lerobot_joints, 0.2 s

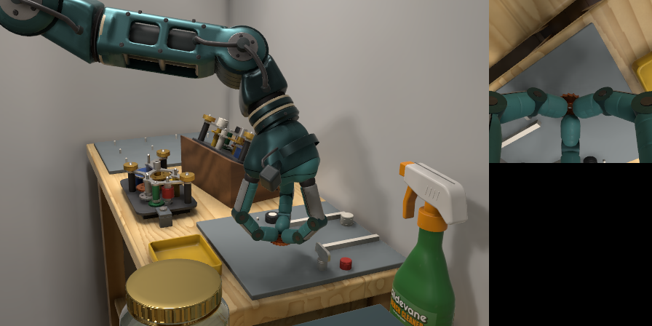R joints 1 15 66 -32 -54 -125, 512 -53 52, 1 1 -100, -74 68 0, 8, tips 0 -13 136, 10 6 136, -11 6 137. Torso joints 841. Base. Camera 458 -701 379, 1 95 -32, 100 -1 1
{"j1.pos": 0.9, "j2.pos": 15.4, "j3.pos": 66.0, "j4.pos": -31.8, "j5.pos": -53.6, "j6.pos": -125.3, "grip.pos": 5, "thumb_x.pos": 0.0, "thumb_y.pos": -12.6, "thumb_z.pos": 136.5, "index_x.pos": 10.2, "index_y.pos": 5.9, "index_z.pos": 136.4, "middle_x.pos": -11.1, "middle_y.pos": 6.4, "middle_z.pos": 136.7, "t1.pos": 841.2, "forward.pos": 0.0, "left.pos": 0.0, "turn_left.pos": 0.0}

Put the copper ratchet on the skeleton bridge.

{"j1.pos": -5.4, "j2.pos": 9.5, "j3.pos": 77.3, "j4.pos": -31.9, "j5.pos": -60.8, "j6.pos": -124.6, "grip.pos": 0, "thumb_x.pos": 0.0, "thumb_y.pos": -7.6, "thumb_z.pos": 132.6, "index_x.pos": 3.2, "index_y.pos": 1.9, "index_z.pos": 131.4, "middle_x.pos": -4.1, "middle_y.pos": 1.4, "middle_z.pos": 131.7, "t1.pos": 841.2, "forward.pos": 0.0, "left.pos": 0.0, "turn_left.pos": 0.0}
